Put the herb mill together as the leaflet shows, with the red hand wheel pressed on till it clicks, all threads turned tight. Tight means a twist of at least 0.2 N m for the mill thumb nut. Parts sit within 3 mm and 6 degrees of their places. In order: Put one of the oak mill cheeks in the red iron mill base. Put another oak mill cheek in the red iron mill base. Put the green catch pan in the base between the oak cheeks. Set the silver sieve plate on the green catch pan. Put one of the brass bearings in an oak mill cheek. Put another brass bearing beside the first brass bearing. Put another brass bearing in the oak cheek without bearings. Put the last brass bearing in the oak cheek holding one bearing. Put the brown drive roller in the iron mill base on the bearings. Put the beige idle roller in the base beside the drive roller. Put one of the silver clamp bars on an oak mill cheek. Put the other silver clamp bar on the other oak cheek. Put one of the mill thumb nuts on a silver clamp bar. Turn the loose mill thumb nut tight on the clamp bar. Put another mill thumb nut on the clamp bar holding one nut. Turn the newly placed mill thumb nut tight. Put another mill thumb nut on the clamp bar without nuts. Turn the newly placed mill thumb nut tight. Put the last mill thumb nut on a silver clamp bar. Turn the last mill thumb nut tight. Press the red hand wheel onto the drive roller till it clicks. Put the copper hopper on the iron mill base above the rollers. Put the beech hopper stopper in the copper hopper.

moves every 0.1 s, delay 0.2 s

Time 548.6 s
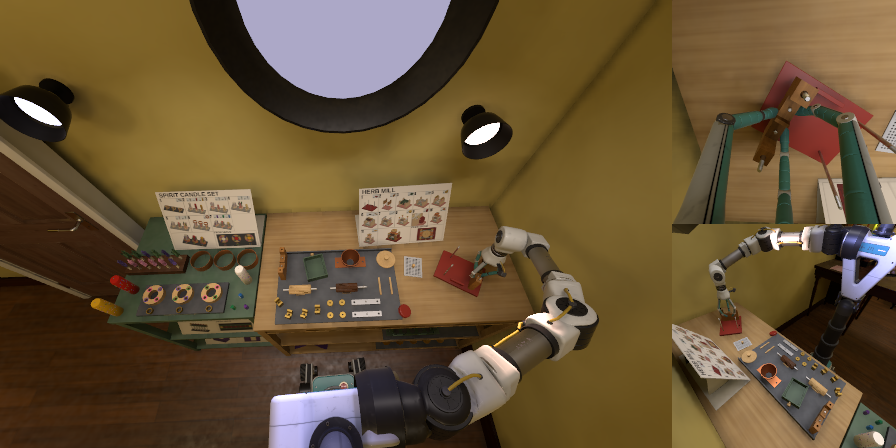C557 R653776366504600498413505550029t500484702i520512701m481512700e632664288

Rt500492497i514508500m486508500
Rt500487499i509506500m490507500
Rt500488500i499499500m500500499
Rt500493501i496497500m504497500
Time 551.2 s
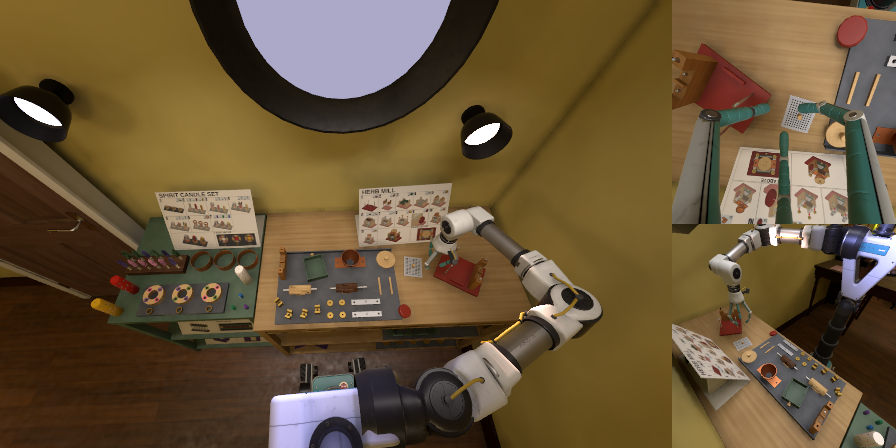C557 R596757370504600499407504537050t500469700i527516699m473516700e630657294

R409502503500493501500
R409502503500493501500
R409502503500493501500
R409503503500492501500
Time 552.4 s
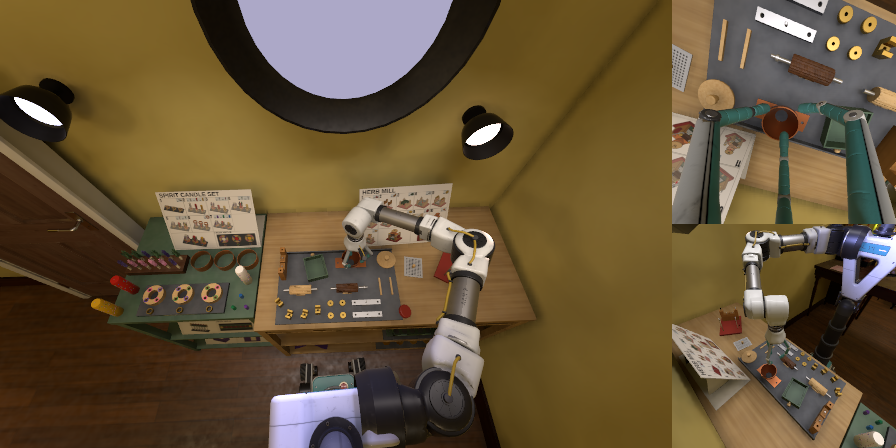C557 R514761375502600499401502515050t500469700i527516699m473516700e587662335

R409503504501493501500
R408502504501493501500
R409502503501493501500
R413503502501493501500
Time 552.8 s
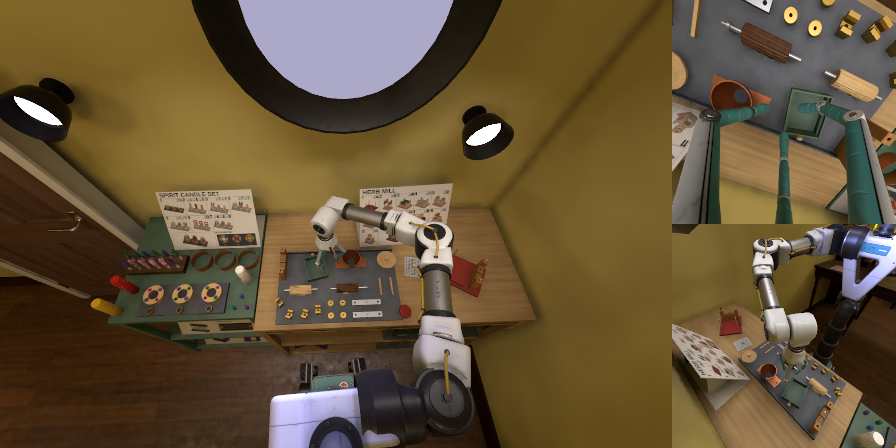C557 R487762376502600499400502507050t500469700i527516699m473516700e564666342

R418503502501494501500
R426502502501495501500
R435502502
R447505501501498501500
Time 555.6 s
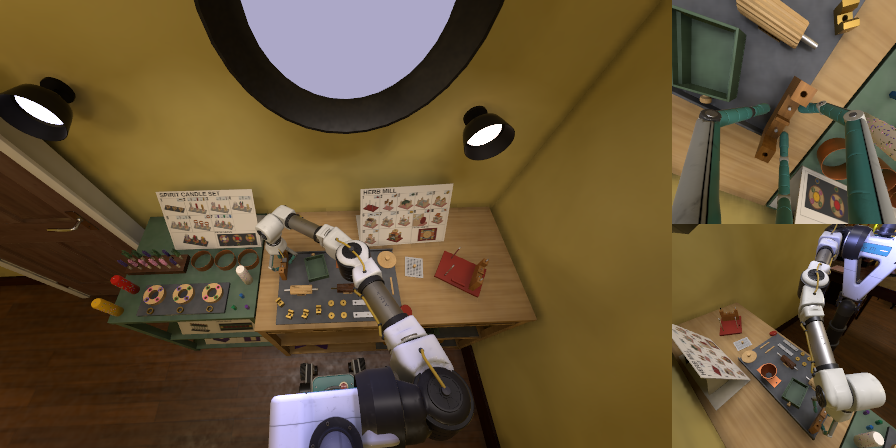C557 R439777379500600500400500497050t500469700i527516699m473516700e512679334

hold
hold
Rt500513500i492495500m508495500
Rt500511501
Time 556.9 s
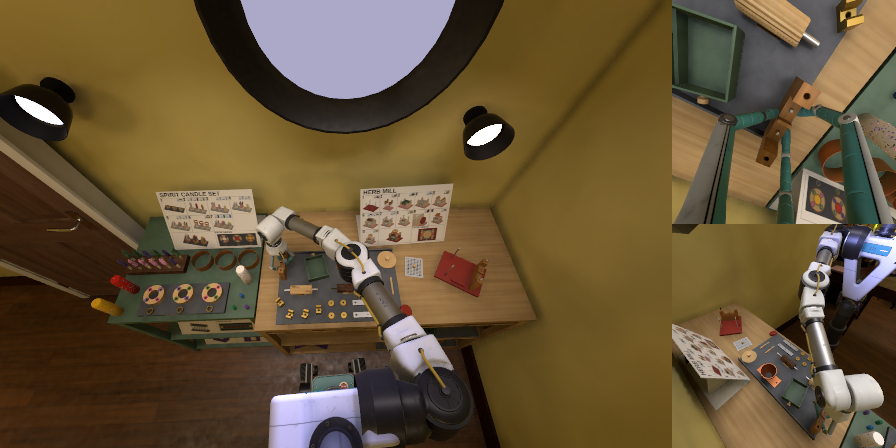C557 R439778379500600500400500497030t500486702i520515700m480515700e512679334

hold
Rt500512496i500497500m501496500
Rt500520493i499495500m501494500
R500498498t500523492i499492500m501491501
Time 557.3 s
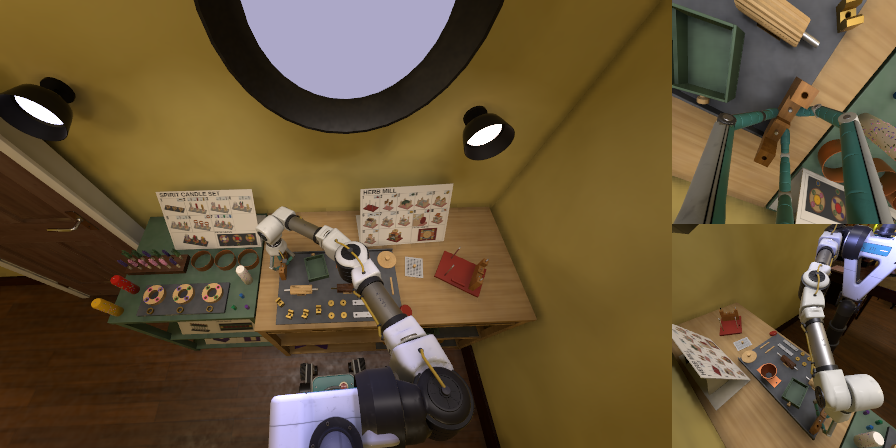C557 R439778379500600500400500497029t500485702i519513699m480514699e512679334

R500490498t500523491i498487498m502486499
R501481499t500523491i497482497m503481498
R507468499i496478495m505478495
R516460499500501500500
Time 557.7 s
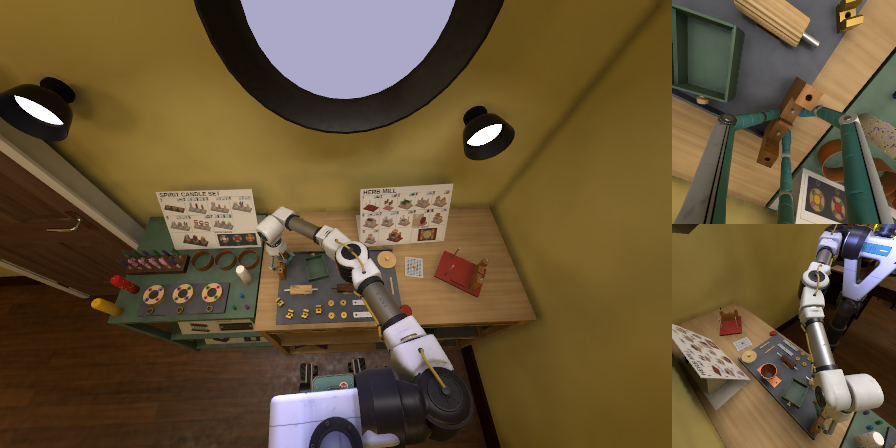C557 R439778379500600500400500497030t500487701i520516701m480516701e512679334

R535460499500502500500
R554466499499504500500
R572475499499505500500
R582482499499507500500
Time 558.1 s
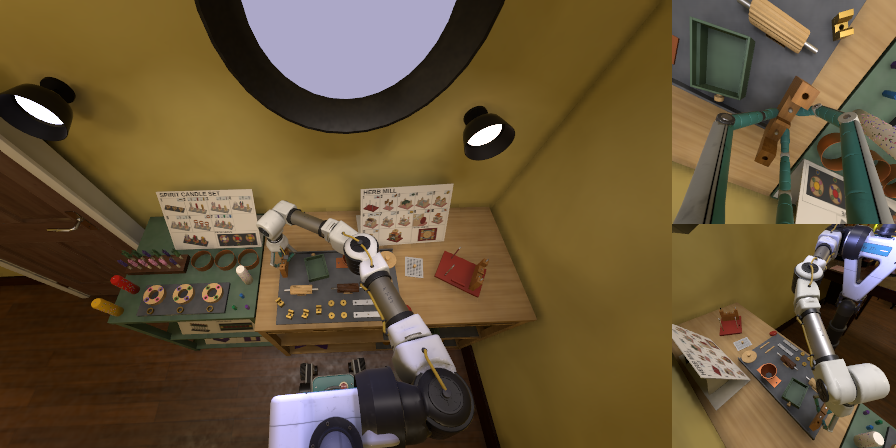C557 R442770379500600501400500497029t500485701i520513700m480513700e521673338

R587485499499507499500
R588487499499508499500
R588488499499508499500
R588488499499508499500e579485490
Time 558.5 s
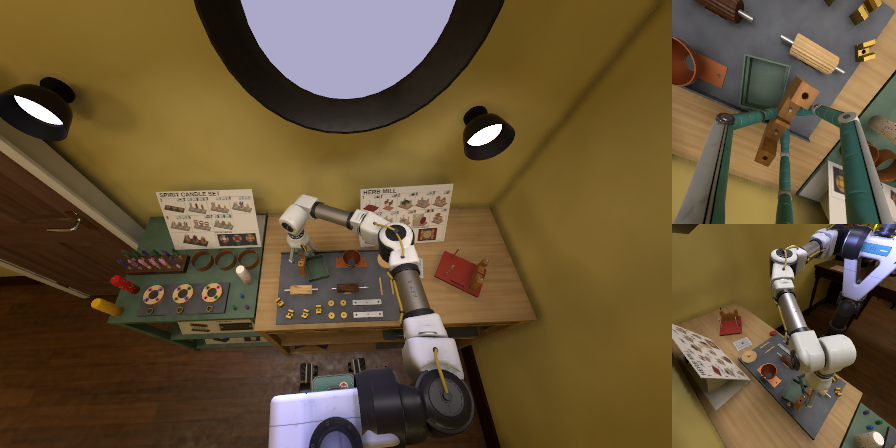C557 R466762379500600501400500504029t500484701i520513700m481513700e546668343

R587489498499508499500
R587488499499508499500
R587488498499508499500
R587488499499508499500
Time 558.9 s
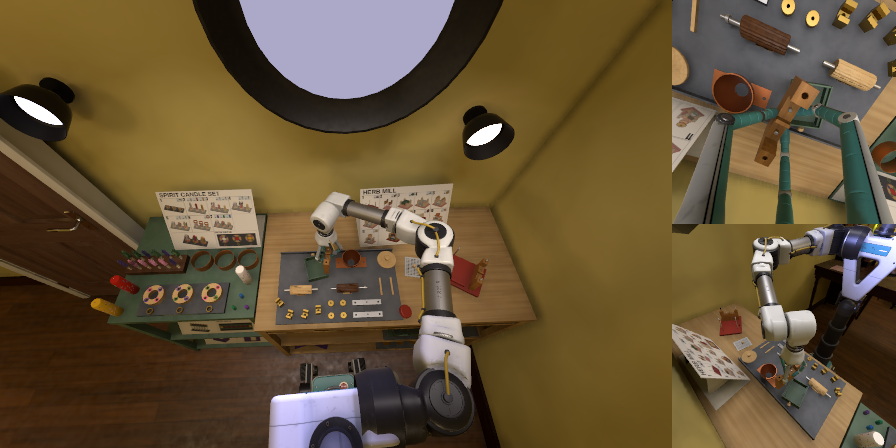C557 R493758379500600501401500512029t500484701i520513700m481513700e570663341

R587488499499508499500
R587488499499508499500
R588488499500508498500
R588488499500509498500e553491462
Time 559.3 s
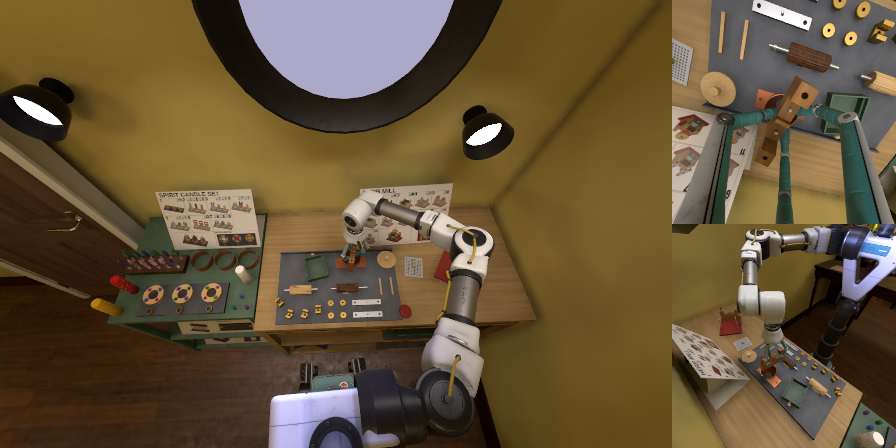C557 R516755379501600500402501520029t500484701i520513700m481513700e592660333

R587488499500509499500e550491460
R587488499500508499500e546493459
R587488499500508499500e542493459
R587487499499508499500
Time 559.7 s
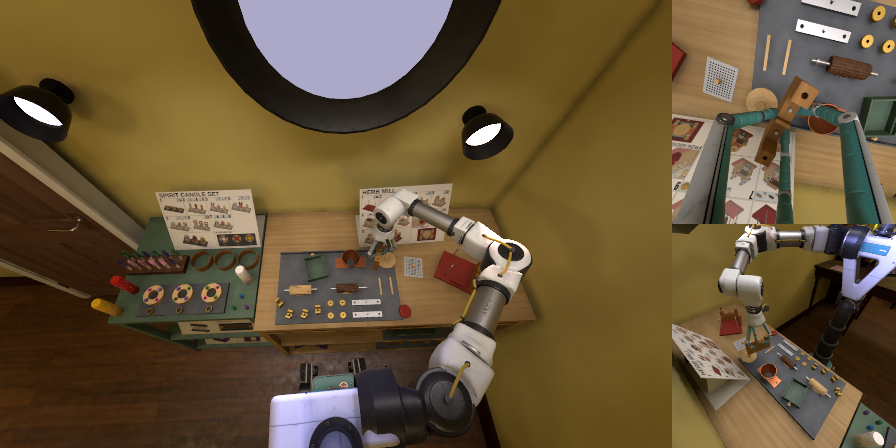C557 R546752380502600500404502530029t500484701i520513700m481513700e609658321

R587488499500508499500
R587488499500508499500
R587488499500508499500
R586487498500508498500
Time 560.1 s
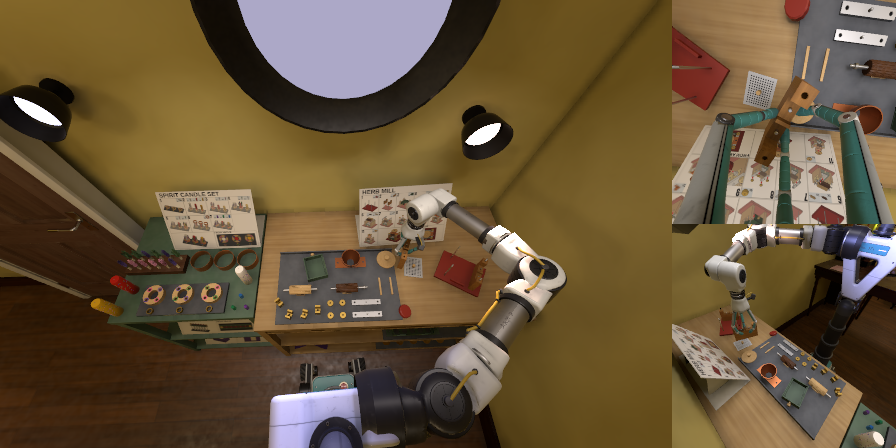C557 R573749380502600499407502538029t500484701i520513700m481513700e621656309

R583488498500508498500
R578489499500507499500
R570490499500505499500
R561491499500504499500e507497488
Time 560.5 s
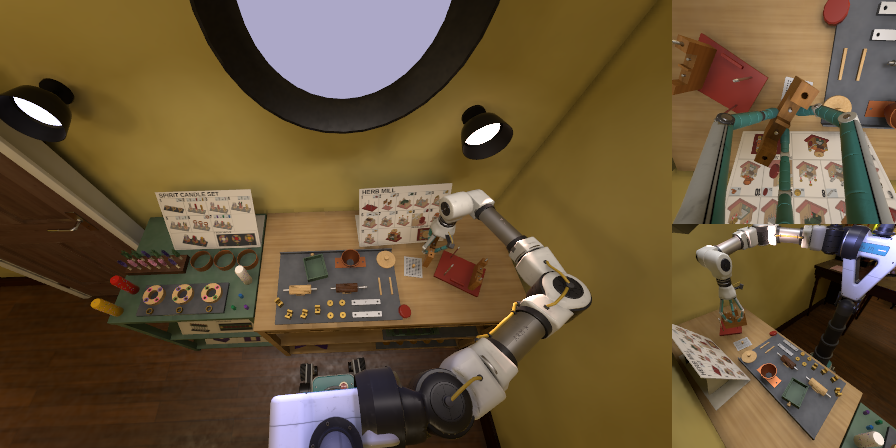C557 R600746380503600499411503545029t500484701i520513700m481513700e628655298

R551495498
R541499499
R528505498
R516509499
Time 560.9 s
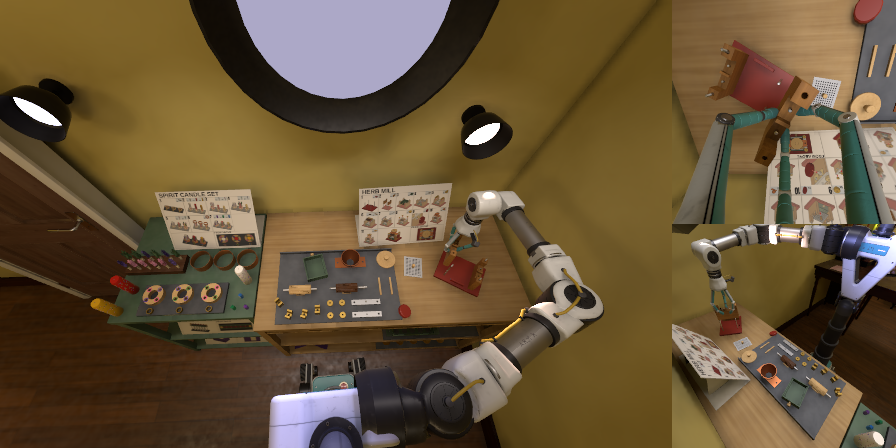C557 R618744380503600498413503549029t500484701i520513700m481513700e630654294

R506508499
R501505499
hold
hold
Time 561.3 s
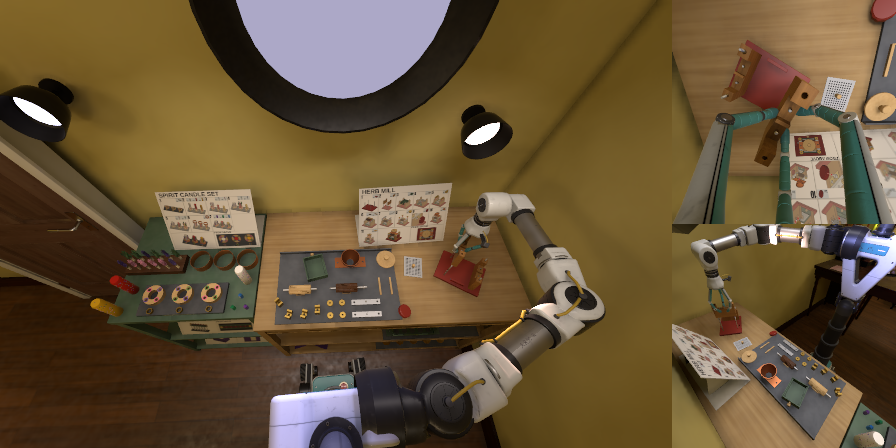C557 R627746380503600498414504550029t500484701i520513700m481513700e630655293

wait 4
R498497498
hold
hold
R498497499
hold
hold
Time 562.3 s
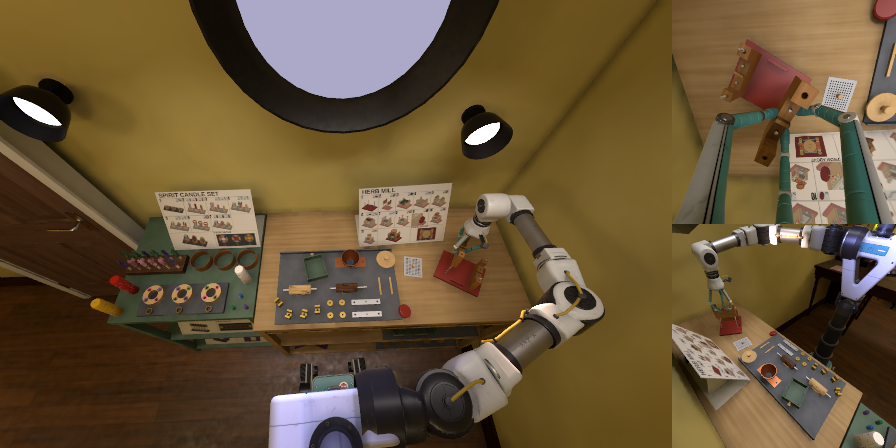C557 R627746380504600499414504550029t500484701i520513700m481513700e630655293

R498499498501501500500
R498500498502501501500
R499502498503501501500
R499504498
R499505498
R498506499
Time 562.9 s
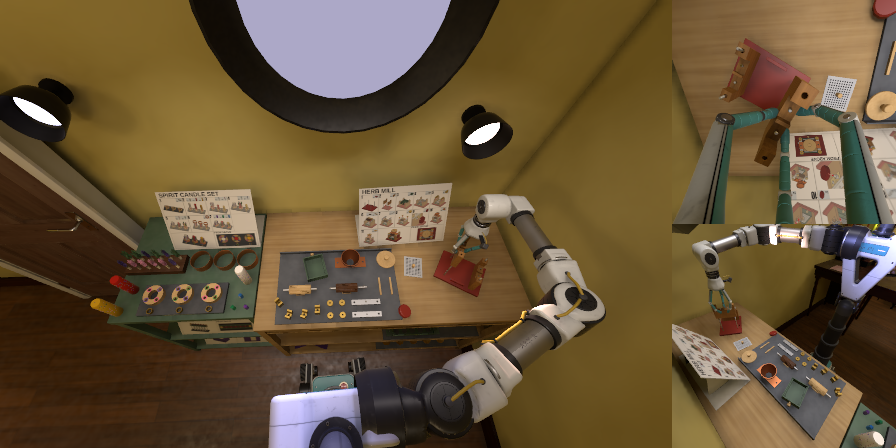C557 R627747380503600500414503551029t500484701i520513700m481513700e631655292

R499506499
R499505499
hold
hold
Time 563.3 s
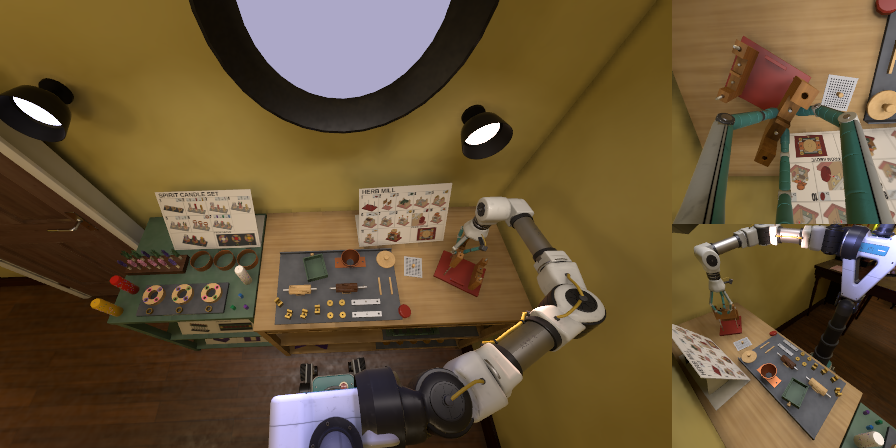C557 R627749380503600501414502551029t500484701i520513700m481513700e631656292

hold
hold
R498504498
R498512498
R498521498
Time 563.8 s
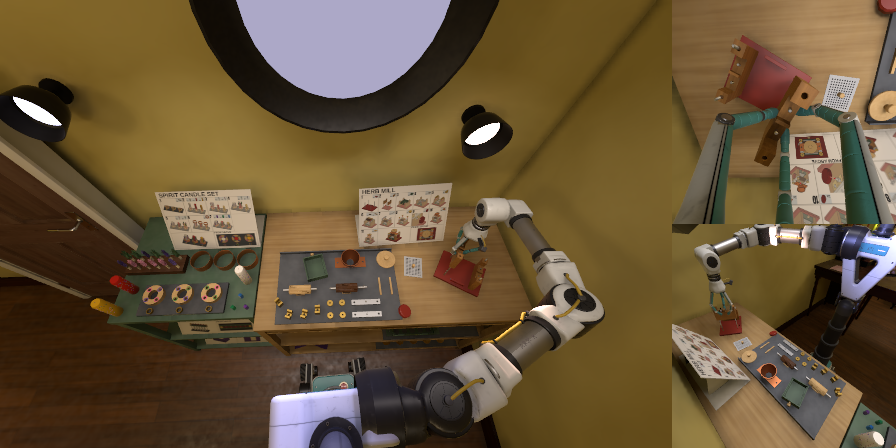C557 R627750380503600501414502551029t500484701i520513700m481513700e631656292

R499528499
R499532499
R499534499
R499535499
